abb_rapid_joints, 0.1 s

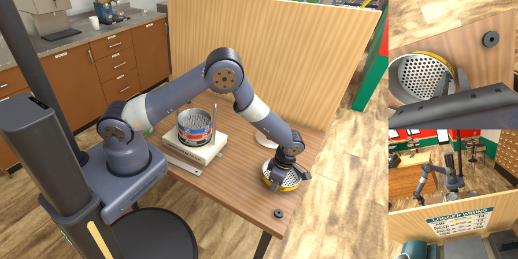R joints 56 64 67 0 50 -148, 364 -456 30, -1 1 -100, -100 -4 1, 24. Torso joints 556. Base. Camera -257 -542 758, 61 47 -63, 60 -80 -1
MoveAbsJ [56.3,64.3,66.6,0.0,49.7,-148.3], vmax, fine, tool0;
g_MoveTo 24.0;
Set_torso [556.3];
Set_base [0.0,0.0,0.0];

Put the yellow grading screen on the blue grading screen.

MoveAbsJ [56.3,64.4,66.8,0.0,49.4,-148.4], vmax, fine, tool0;
Set_base [0.1,-0.2,0.0];
